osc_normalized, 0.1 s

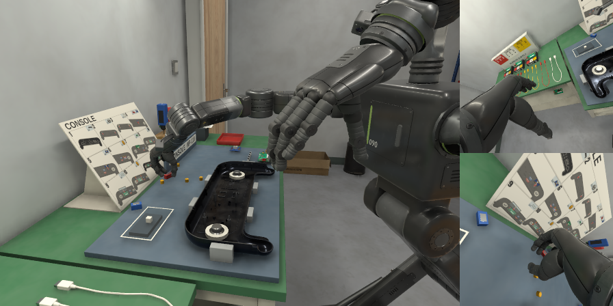R 661 -222 81, -17 -22 -96, 85 -53 -3, 26, tips 15 26 124, 24 67 125, 6 67 125, -10 40 66, -21 39 60. L 404 297 313, 0 0 -100, -100 0 0, 96, tips 15 12 123, 21 -106 124, 4 -106 125, -13 -107 122, -28 -104 102. Base. Camera 563 615 428, -12 -94 -32, -99 12 1

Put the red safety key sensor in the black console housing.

[0.036, -0.140, -0.007, -0.025, 0.012, -0.075, 0.45, 0.000, 0.000, 0.000, 0.000, 0.000, 0.000, 0.000, 0.000, 0.000, 0.000, 0.000, 0.000, 0.000, 0.000, 0.000, 0.000, 0.000, 0.000, 0.000, 0.000, 0.000, -1.00, 0.000, 0.000, 0.000, 0.000, 0.000, 0.000, 0.000, 0.000, 0.000, 0.000, 0.000, 0.000, 0.000, 0.000, 0.000, 0.000, 0.000, 0.000]
